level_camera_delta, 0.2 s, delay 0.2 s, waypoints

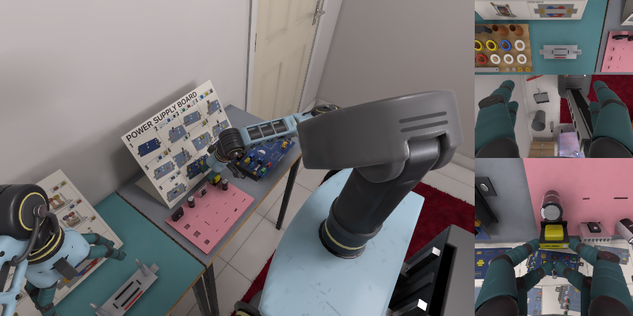R -82 744 624, -34 91 25, -61 0 -80, 37, tips 18 -26 131, 19 27 131, -19 7 126, -19 -8 126. L -269 495 164, 0 100 0, 61 0 79, 112, tips 19 66 131, 19 -66 131, -19 -66 131, -19 66 131. Base. Camera 814, 1 73 68, 100 -2 0

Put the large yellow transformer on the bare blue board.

R509472508500500500486t500512497i500481495m500499499r500500500 L500500500500500500500 B500500500
